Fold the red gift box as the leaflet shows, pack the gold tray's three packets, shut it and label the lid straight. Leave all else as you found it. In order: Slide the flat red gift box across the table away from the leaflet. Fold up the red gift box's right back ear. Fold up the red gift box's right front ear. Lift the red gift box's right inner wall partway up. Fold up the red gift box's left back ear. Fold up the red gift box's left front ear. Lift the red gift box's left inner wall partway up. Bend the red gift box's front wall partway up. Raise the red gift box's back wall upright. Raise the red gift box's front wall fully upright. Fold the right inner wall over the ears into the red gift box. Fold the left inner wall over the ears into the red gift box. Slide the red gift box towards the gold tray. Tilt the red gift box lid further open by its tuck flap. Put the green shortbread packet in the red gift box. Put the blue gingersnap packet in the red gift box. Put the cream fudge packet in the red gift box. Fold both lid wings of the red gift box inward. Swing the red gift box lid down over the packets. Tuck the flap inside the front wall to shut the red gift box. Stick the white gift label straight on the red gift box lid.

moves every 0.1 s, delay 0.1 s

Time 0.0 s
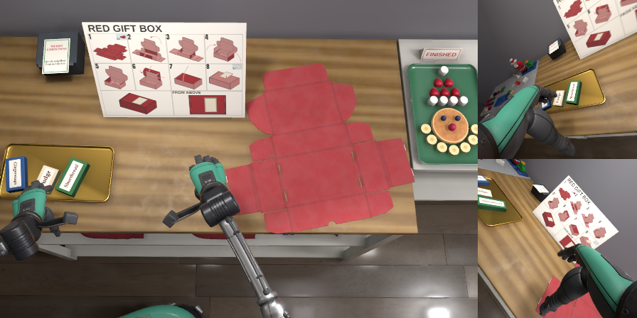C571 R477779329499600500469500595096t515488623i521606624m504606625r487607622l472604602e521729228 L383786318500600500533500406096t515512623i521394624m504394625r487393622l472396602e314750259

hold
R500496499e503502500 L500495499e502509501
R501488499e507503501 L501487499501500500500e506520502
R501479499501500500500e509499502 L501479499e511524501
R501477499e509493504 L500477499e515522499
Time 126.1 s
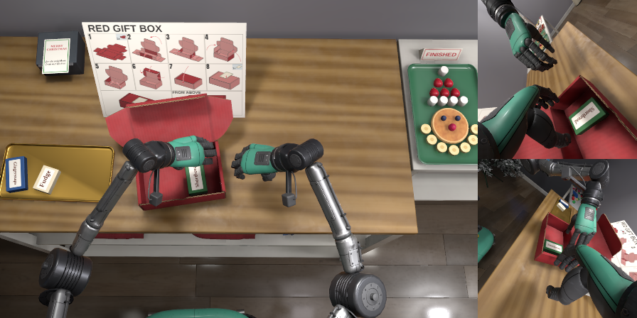C571 R508791339500600500402500520044t515518624i521577625m504576625r488577621l473579609e564768264 L469796352497597524401500486069t515495624i521411626m504411625r487411621l473409609e398781279

L451500498
L436500498
L437500498
L438500498
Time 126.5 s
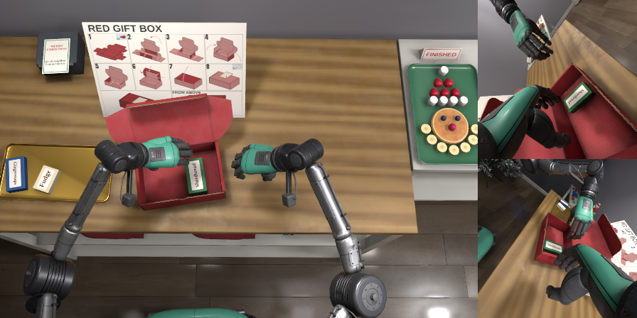C571 R508791339500600500402500520044t515518624i521577625m504576625r488577621l473579609e564768264 L450796351497597524401501486069t515495624i521411626m504411625r487411621l473409609e388783276

L439500498
L439500498500500501500
L438500498
L438501498
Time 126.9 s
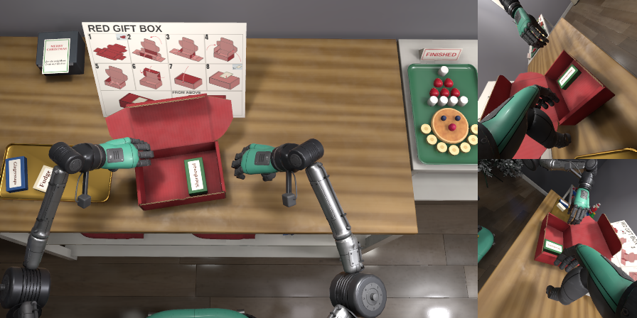C571 R508791339500600500402500520044t515518624i521577625m504576625r488577621l473579609e564768264 L425796351497597525401500486069t515495624i521411626m504411625r487411621l473409609e374785271

L438501498
L439502499
L439503499499499501500
L439504499
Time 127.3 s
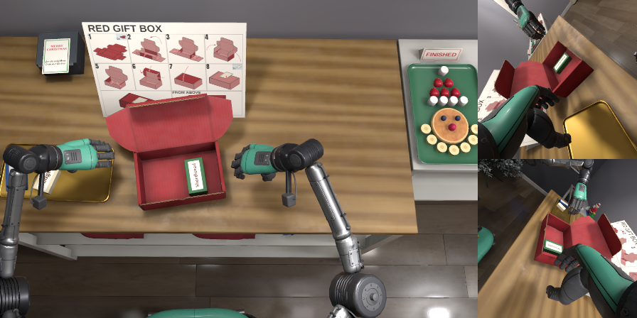C571 R508791339500600500402500520044t515518624i521577625m504576625r488577621l473579609e564768264 L400797350497597525401501486069t515495624i521411626m504411625r487411621l473409609e364784265

L439505498
L439506499
L439507499
L439507499
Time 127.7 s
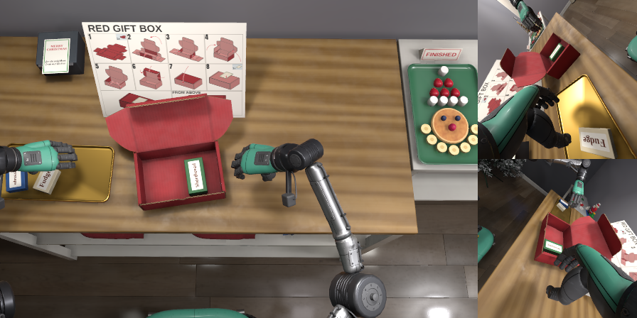C571 R508791339500600500402500520044t515518624i521577625m504576625r488577621l473579609e564768264 L375799350497597524401500485069t515495624i521411626m504411625r487411621l473409609e357780261

L439508499
L440507499500499501500
L443507499
L463504499
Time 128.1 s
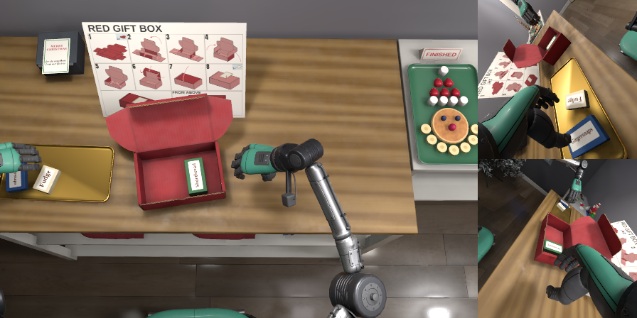C571 R508791339500600500402500520044t515518624i521577625m504576625r488577621l473579609e564768264 L350803350497597524401501485069t515495624i521411626m504411625r487411621l473409609e354774262

hold
hold
hold
hold
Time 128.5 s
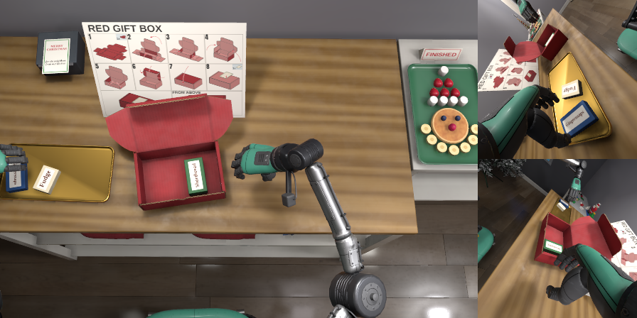C571 R508791339500600500402500520044t515518624i521577625m504576625r488577621l473579609e564768264 L344803350496597524401500485069t515495624i521411626m504411625r487411621l473409609e354769264

L501513499t500498500i500502500m500502500r500502500l500502501
L501525498t500496500i500501500m500501500
R500500500 L502529498t500491500i500503500m500502500
L501524499t500499500i500500499m500501500
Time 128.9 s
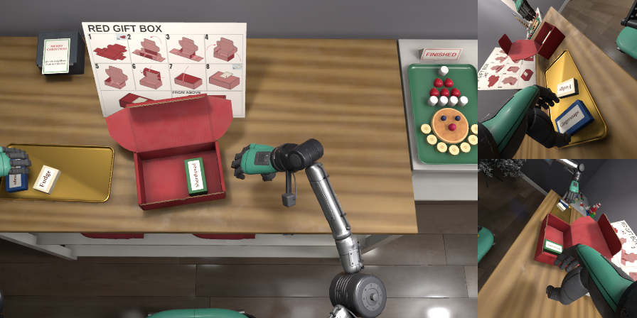C571 R508791339500600500402500520044t515518624i521577625m504576625r488577621l473579609e564768264 L344810350496597524401500484065t515492624i521412626m504412625r487413621l473411609e354771263

L501522499t500502500i500501500
L500520499t500499500i500502500m500503500r500503500l500502500
L500513499t500501500i500506500m500505500r500505500l500504500
Li500505500m500505500r500505500l500504500
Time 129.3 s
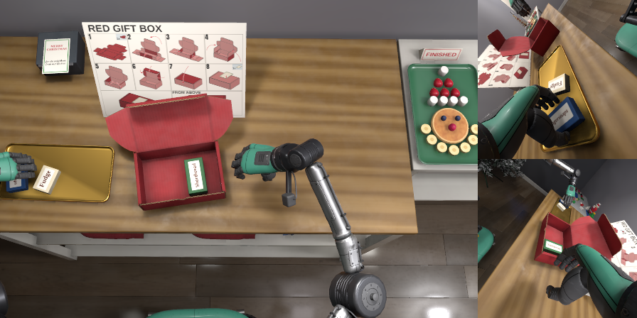C571 R508791339500600500402500520044t515518624i521577625m504576625r488577621l473579609e564768264 L344819349496597524401500484061t515491624i521415625m504415625r487414621l473413609e355775263

Li500505500m500505500r500505500l500504500
Li500505500m500505500r500505500l500504500
Li500505500m500505500r500505500l500504500
Li500505500m500505500r500505500l500504500
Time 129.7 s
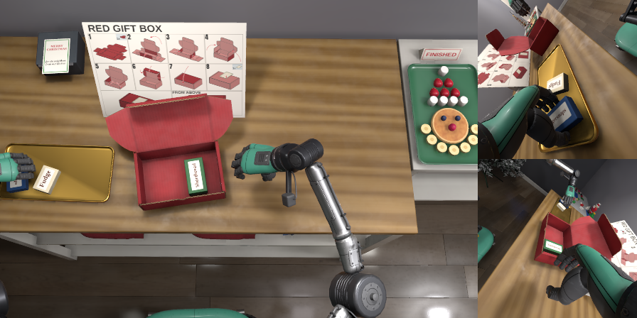C571 R508791339500600500402500520044t515518624i521577625m504576625r488577621l473579609e564768264 L344819349496597524401500484055t515492624i521422625m504421625r487421621l473418609e355775262

Li500505500m500505500r500505500l500504500
Li500505500m500505500r500505500l500504500
Li500505500m500505500r500505500l500504500
Li500499500m500505500r500505500l500504500
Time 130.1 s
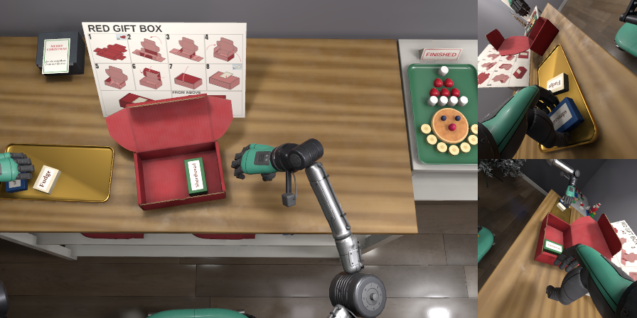C571 R508791339500600500402500520044t515518624i521577625m504576625r488577621l473579609e564768264 L344819349496597524401500484051t515493624i521427625m504427625r487427621l473423609e355775262

Lt500494500i500501500m500500499r500505500l500506500
Lt501487499i500504499m500500499r500501500
Lt501482499i500507499m500501499r501501500
L500498500m500503499r501502499
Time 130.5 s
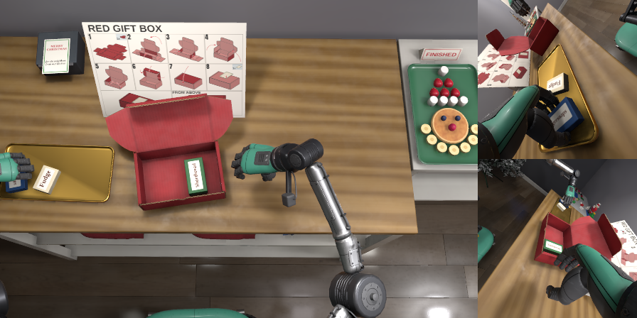C571 R508791339500600500402500520044t515518624i521577625m504576625r488577621l473579609e564768264 L344819349496597524401500484049t516492624i521427625m504427625r487429622l473430609e355775262

L500489500t499483499i499510498m500506499l500503500
L500477500
L500458500
L500447499
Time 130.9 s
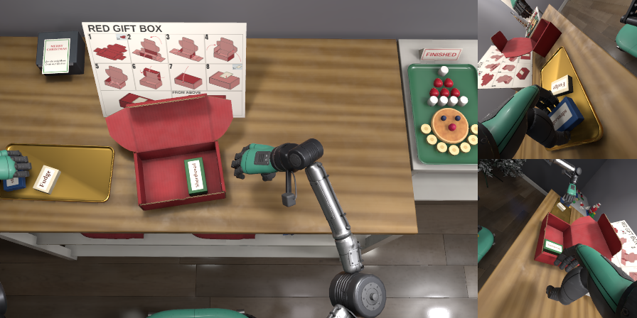C571 R508791339500600500402500520044t515518624i521577625m504576625r488577621l473579609e564768264 L344813349496597524401500484048t516491624i521428625m504428625r488429621l473432609e354774263

L500460499
L501484500
L500499500
hold
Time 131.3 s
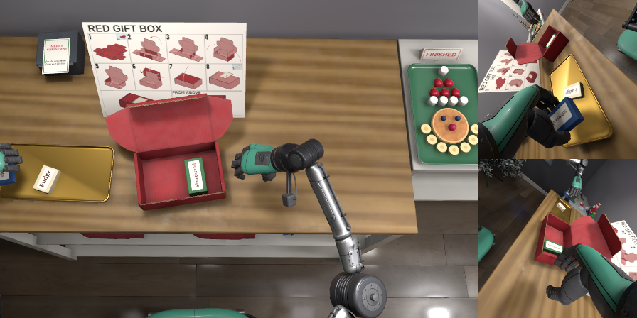C571 R508791339500600500402500520044t515518624i521577625m504576625r488577621l473579609e564768264 L344800349496597524401500484048t515491624i521428625m504428625r488429621l473433609e353769264

L504499500e497500497
L525494499501500500500
L547490498502500500500
L560488497
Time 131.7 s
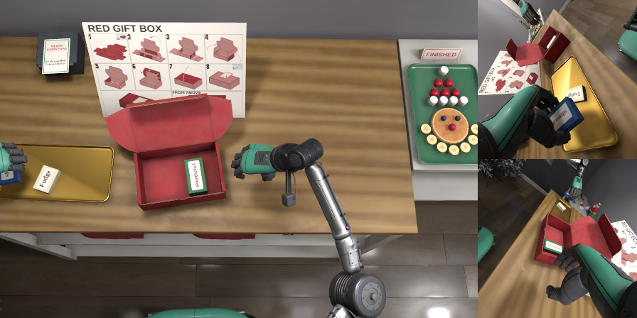C571 R508791339500600500402500520044t515518624i521577625m504576625r488577621l473579609e564769265 L350799349496597525401500484048t515491624i521428625m504428625r488429621l473433609e352770262

L562487497502501499500
L562487498503501499500
L561487498503500499500t498483498i500509498m501505499r500502500
L561487498502500499500
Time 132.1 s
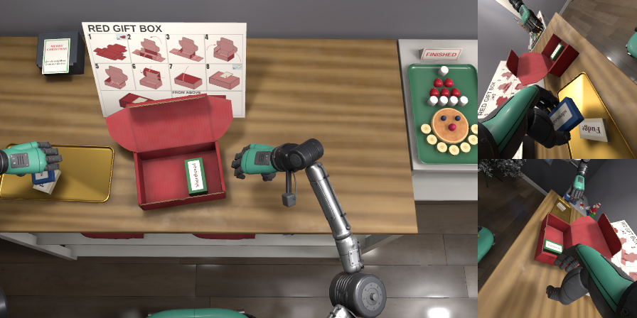C571 R508791339500600500402500520044t515518624i521577625m504576625r488577621l473579609e564769264 L375794348496596528401500485048t515491624i521428625m504428625r488429621l473433609e353779259

L560487498502500499500
L561487498503501499500
L561488498503501500500
L560491498
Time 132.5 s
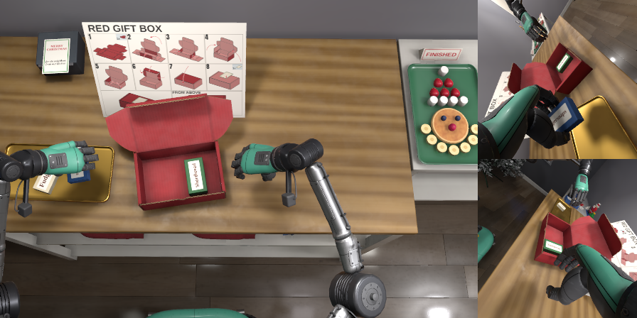C571 R508791339500600500402500520044t515518624i521577625m504576625r488577621l473579609e564769265 L400789347496595531401501485048t514491624i521428625m504428626r487428622l473433609e358783261

L560496498501500500500
L559503498499500499500
L559508499497500499500
L558513499496500499500
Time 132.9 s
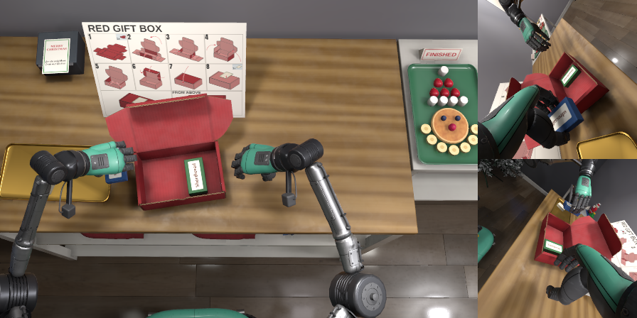C571 R508791339500600500402500520044t515518624i521577625m504576625r488577621l473579609e564769265 L424789347496595531401501485048t514491624i521428625m504428626r487428622l473433609e367784267

L557517499496501499500
L549523499496501499500t501483499r500503499
L538529499497500500500
L521536499498500500500
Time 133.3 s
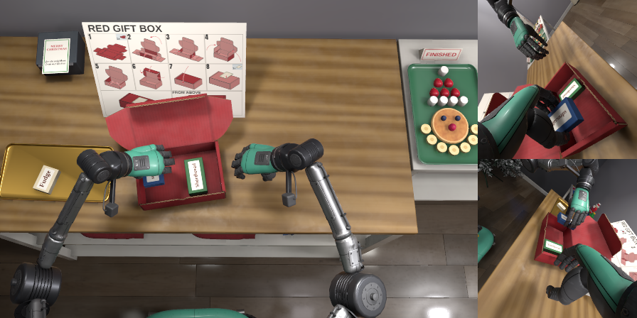C571 R508791339500600500402500520044t515518624i521577625m504576625r488577621l473579609e564769265 L446797346497597525401500486048t514491624i521428625m504428626r487429622l473433609e380786272

L507540499
L500538500
L499533500
L500524500
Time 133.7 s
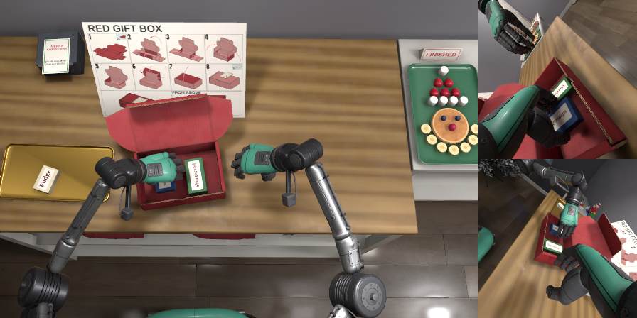C571 R508791339500600500402500520044t515518624i521577625m504576625r488577621l473579609e564769264 L450812346496597524401500486048t515491624i521428625m504428625r487429622l473433609e383792270

L500518499t500487499i500506499m500504499r500502500
L500509500t500496500i500502500m500501500r500501500
Lt500501500i500499500m500499500r500499500l500499500
L500499500t500501500i500499500m500499500l500498500
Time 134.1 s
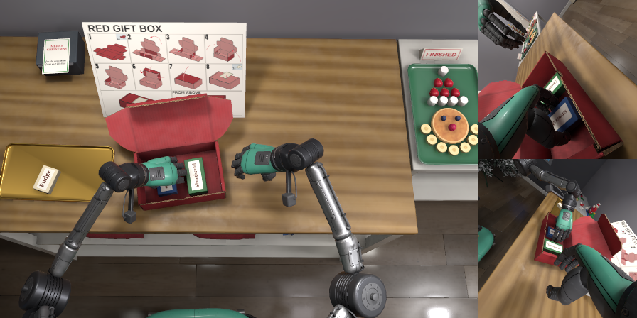C571 R508791339500600500402500520044t515518624i521577625m504576625r488577621l473579609e564769264 L450819346496597524401500486049t515492624i521428626m504428626r487429622l473433609e383795267

Lt500501500i500498500m500498500r500498500l500497500
Lt500502500i500498500m500497500r500497500l500497500
Lt500505500i500493500m500493500r500492500l500493500
Lt500503500i500490500m500489500r500488500l500487500
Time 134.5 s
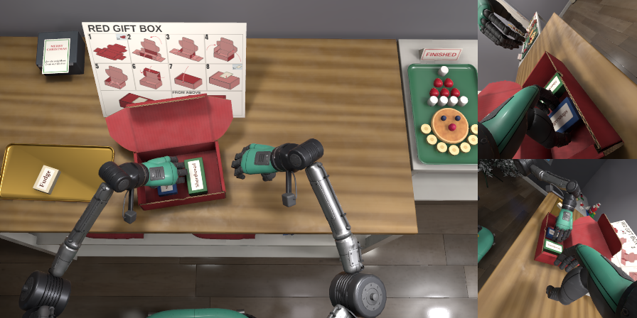C571 R508791339500600500402500520044t515518624i521577625m504576625r488577621l473579609e564769264 L450819346497597524401500486055t515494624i521425626m504425626r487425622l473429609e383795267

Lt500499500l501488500
Lt500496500
Lt500495500l500496500
Ll499496500
hold
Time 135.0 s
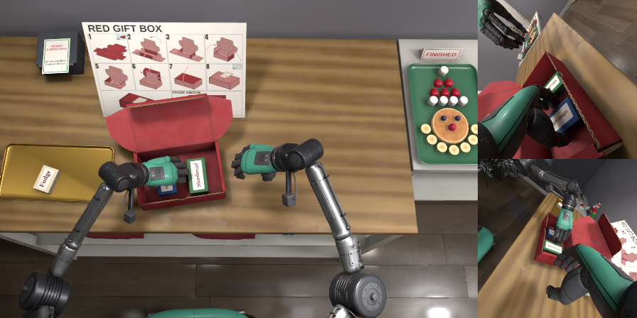C571 R508791339500600500402500520044t515518624i521577625m504576625r488577621l473579609e564769264 L450819346496597524401500486063t515493624i521416626m504415626r487415622l473415610e383795267

hold
L500498500
L500490500
L500480500t500503500i500496500m500497500r501497500l500497499
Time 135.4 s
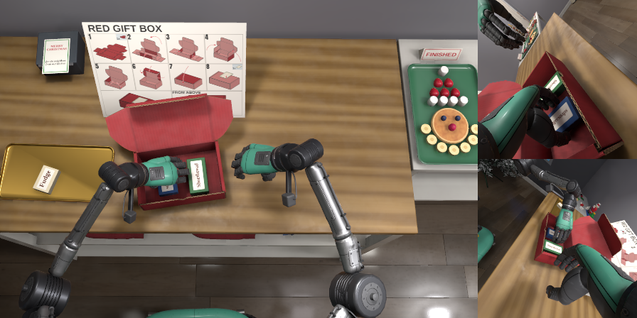C571 R508791339500600500402500520044t515518624i521577625m504576625r488577621l473579609e564769264 L450818346496597524401500486062t515492624i521416626m504415626r487415622l472412609e383794268

L500471499
L500465499r500497500
L500458500
L500456500
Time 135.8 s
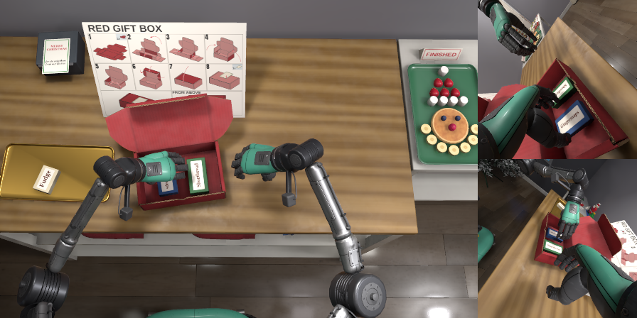C571 R508791339500600500402500520044t515518624i521577625m504576625r488577621l473579609e564769264 L450806346496597524401500486067t515494624i521412626m504412626r488411622l472409609e382791270

L500470500
hold
hold
hold
L476502500500504500500t500498500i500501500m500501500r500502500l500502501
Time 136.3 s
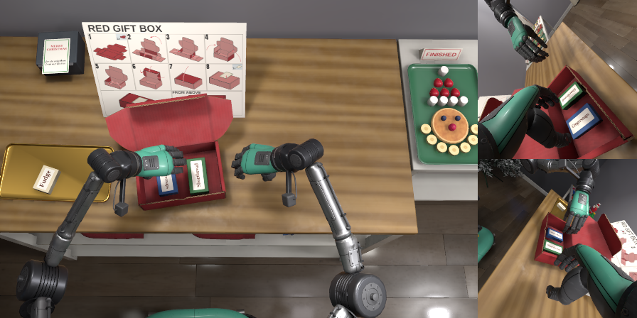C571 R508791339500600500402500520044t515518624i521577625m504576625r488577621l473579609e564769264 L450796346496597524401500486068t515495624i521412626m504412626r487411622l472409609e383786274

L453504499500507500500t500493500i500503500m500502499
L439505500500509500500t500498500i500501500m500501500
L439505499500510500500t500501500
L439505500500510500500
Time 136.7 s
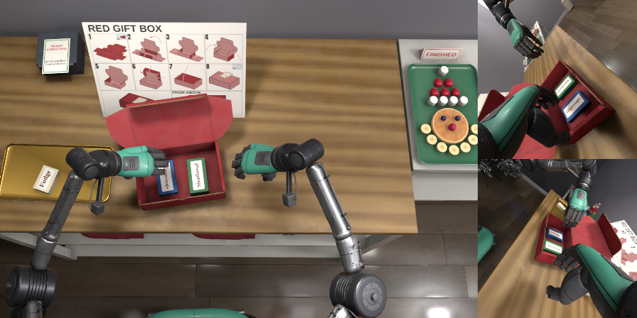C571 R508791339500600500402500520044t515518624i521577625m504576625r488577621l473579609e564769264 L435798346499597524400500494062t515490625i521414626m504413625r487413622l472411609e375786270

L440505500500510500500
L441505500499510501500
L441505500499509501500
L440505500499509501500
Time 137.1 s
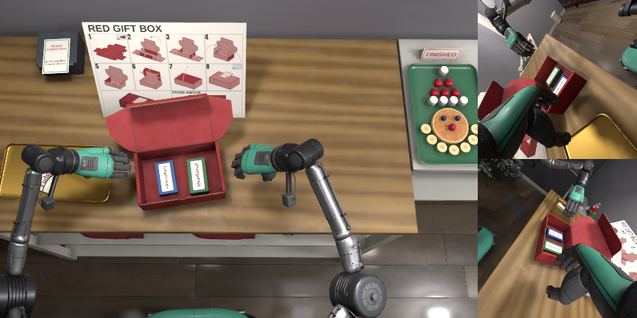C571 R508791339500600500402500520044t515518624i521577625m504576625r488577621l473579609e564769264 L410800346503597524400501509065t515493625i521413626m504413626r487413622l472411609e366784266

L440505500500510501500
L440504500500510501500
L441504500500510501500
L441505500500509501500
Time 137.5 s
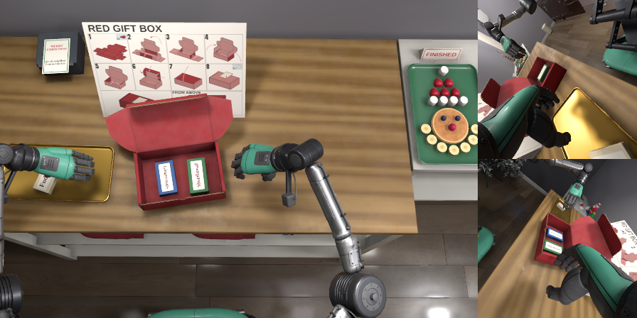C571 R508791339500600500402500520044t515518624i521577625m504576625r488577621l473579609e564769264 L386802346506597524403500522065t515493625i521413626m504413626r487413622l472411609e360779265

L444505500500509501500
L464503500
L487500500
L499500500499501501500
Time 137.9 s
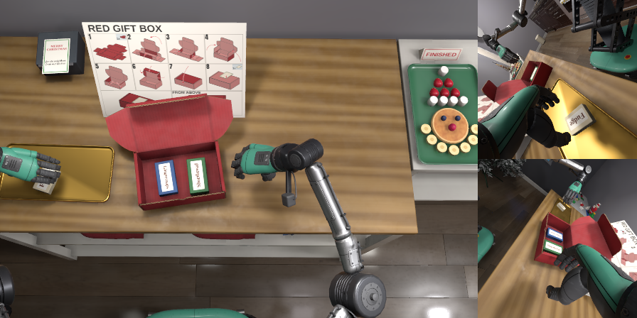C571 R508791339500600500402500520044t515518624i521577625m504576625r488577621l473579609e564769264 L365803347509597523406501533065t515493625i521413626m504413626r487413622l472411609e360769269

hold
hold
L500512498l500499500
L499525496
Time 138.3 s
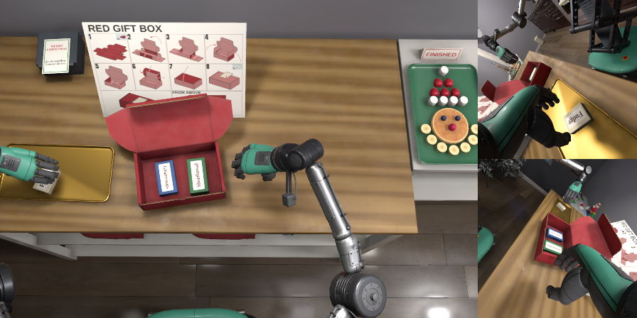C571 R508791339500600500402500520044t515518624i521577625m504576625r488577621l473579609e564769264 L365804346509597522406501534065t515493625i521413626m504413626r487413622l472411609e360768270

L499530496500499500500
L499526498
L500523499
L501520500t500498500i500502500m500503500r500503500l500501500
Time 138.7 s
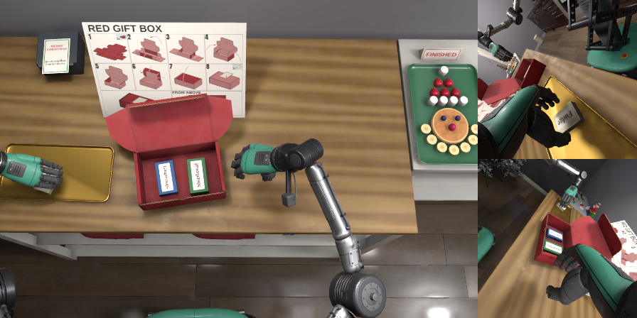C571 R508791339500600500402500520044t515518624i521577625m504576625r488577621l473579609e564769264 L364814345508597522406500533065t515493625i521413626m504413626r487413622l472411609e360773268

L501512500t500496500i500504500m500505500r500505500l500503500
L500505500t500496500i500504500m500505500r500505500l500502500
Lt500496500i500505500m500505500r500505500l500499499
Lt500496500m500506500r500505500l499497498
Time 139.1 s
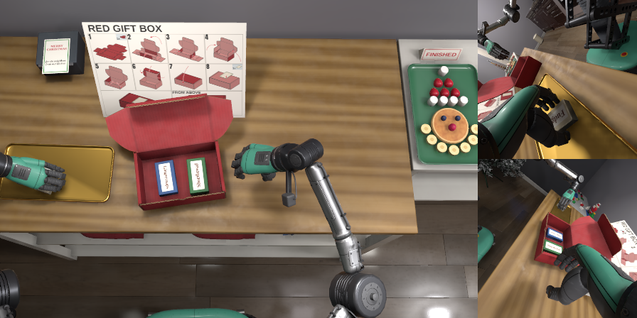C571 R508791339500600500402500520044t515518624i521577625m504576625r488577621l473579609e564769264 L365819345508597522406501533059t515490625i521415625m504417626r487417622l473417611e361775268

Lt500496500i500505500m500506500r500505500l499496498
Lt500496500i500505500m500506500r500505500l499492498
Lt500496500i500505500m500506500r500505500
Lt500501500i500505500m500503500r500505500
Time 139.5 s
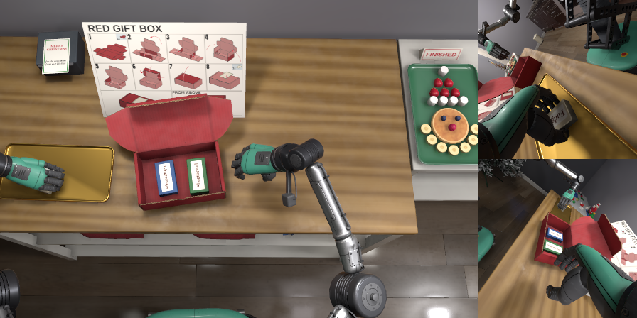C571 R508791339500600500402500520044t515518624i521577625m504576625r488577621l473579609e564769264 L365819345509597522406501533049t515486625i521419626m504424626r487423622l473416611e361775268

Li500505500m500500499r500505500
Li500505500r500502500
Li500505500r500500499
Li500506500r500499500
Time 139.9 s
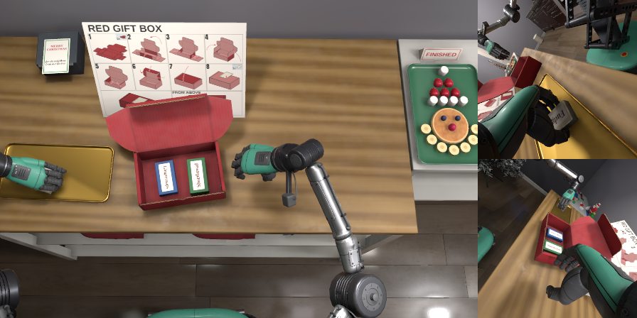C571 R508791339500600500402500520044t515518624i521577625m504576625r488577621l473579609e564769264 L365819345509597522406501533048t516487625i521423626m504426625r487428622l472410609e361775268

Li500506500
Li500506500
Lt500495499i500502499m500501500r500501500
Lt500489499i500504499m500502500r500502499
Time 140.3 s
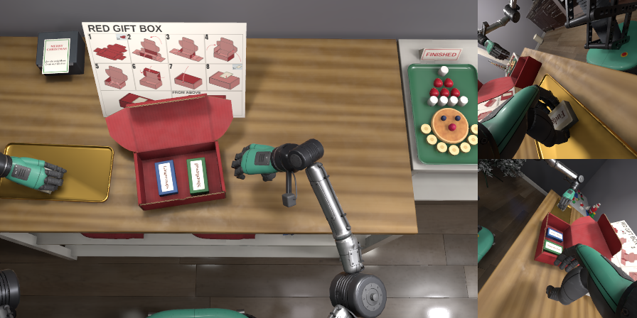C571 R508791339500600500402500520044t515518624i521577625m504576625r488577621l473579609e564769264 L365819345509597522406501533046t515488624i521427626m504425625r487427622l472410609e361775268

Lt501483498i500507498m500503499r500503499
L500499500m500503499
L500490500i500510498m500504499
L500477500t500486498
L500457500
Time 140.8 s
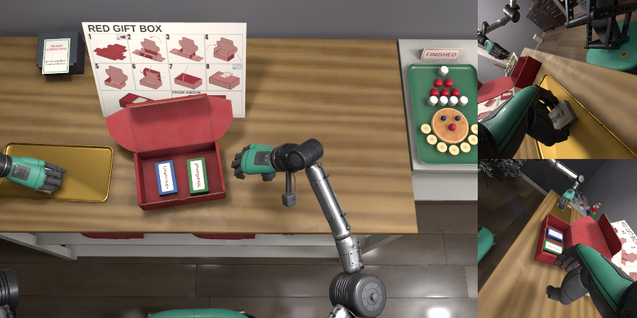C571 R508791339500600500402500520044t515518624i521577625m504576625r488577621l473579609e564769264 L365818345508597522406501533043t516485624i521427625m504427625r487428621l472410609e361775268

L500446499e493480502
L500460499
L500484499
L500499500500500500500
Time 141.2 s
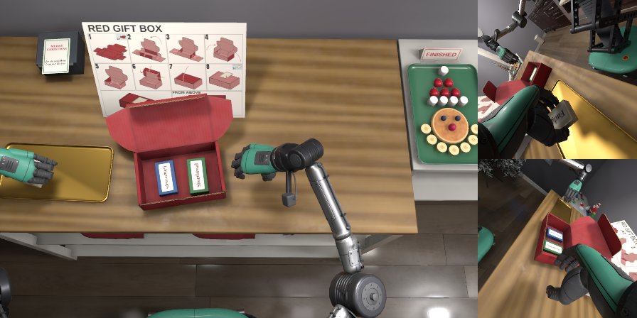C571 R508791339500600500402500520044t515518624i521577625m504576625r488577621l473579609e564768265 L364801345508597523406500533043t516485624i521427625m504427625r487428621l472410609e358769268

hold
hold
L523493500501496500500
L547487500502493500500
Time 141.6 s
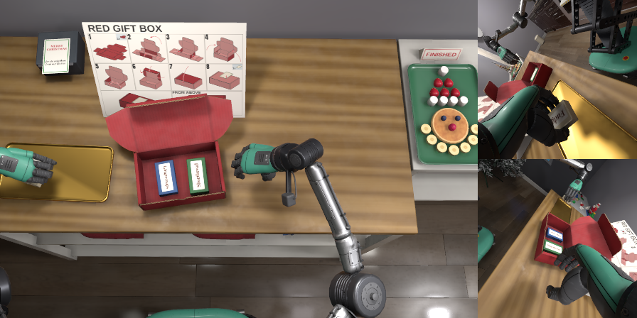C571 R508791339500600500402500520044t515518624i521577625m504576625r488577621l473579609e564769264 L364801345508597523406500533043t516485624i521427625m504427625r487428621l472410609e358769268

L561484500503491499500
L561484500503490499500
L561484500503490499500
L561484501503490499500
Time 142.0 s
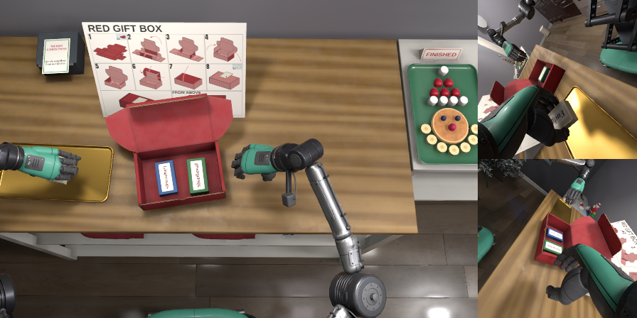C571 R508791339500600500402500520044t515518624i521577625m504576625r488577621l473579609e564769264 L385795346505596527402499522043t516485624i521427625m504427625r487428621l472410609e359777265

L560484501503491498500
L560485500503491498500
L559490500503490499500
L559495500502490499500
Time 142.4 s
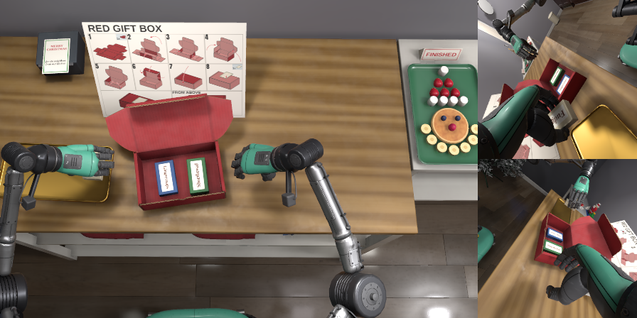C571 R508791339500600500402500520044t515518624i521577625m504576625r488577621l473579609e564769265 L410789346502595531400499508043t516485624i521427625m504427625r487428621l472410609e364781267

L558503501499491499500
L557510502497491499500
L554518502495491499500
L549524502495492499500
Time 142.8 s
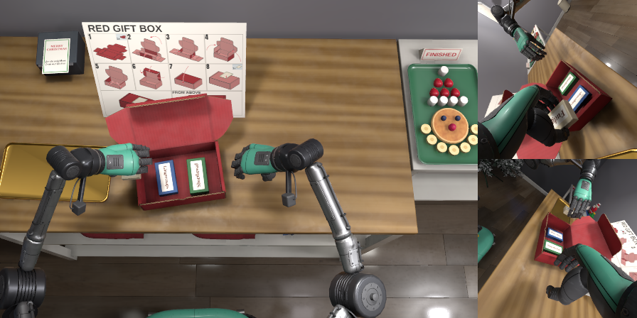C571 R508791339500600500402500520044t515518624i521577625m504576625r488577621l473579609e564768264 L433790346498595530400500495043t516485624i521427625m504427625r487428621l472410609e374784271

L536531501496494499500
L520536500
L507535500
L501531500
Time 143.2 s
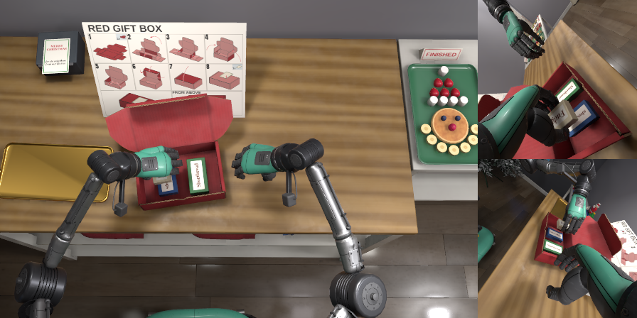C571 R508791339500600500402500520044t515518624i521577625m504576625r488577621l473579609e564769265 L449802346496597524401500486043t516485624i521427625m504427625r487428621l472410609e382788272

L500524500
L500518499t499489499i500507499m500502500r500501500
L500509499t500496500i500502500m500501500
Lt500501500i500499500m500499500r500499500
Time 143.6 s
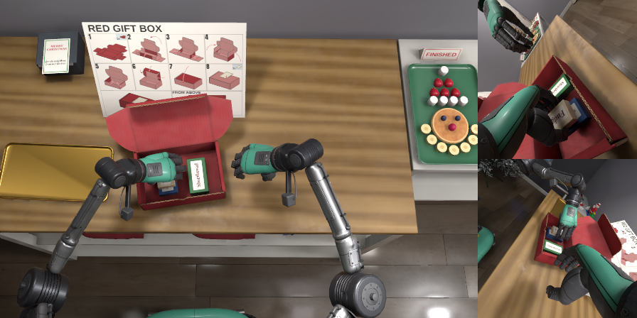C571 R508791339500600500402500520044t515518624i521577625m504576625r488577621l473579609e564769264 L449813346496597524401500486043t516485624i521427625m504427625r487428621l472410609e382792269

Lt500501500i500499500m500499500r500499500l500499499
Lt500501500i500498500m500498500r500498500l500498499
Lt500502500i500498500m500497500r500497500l500496499
Lt500505500i500493500m500493500r500493500l499493497
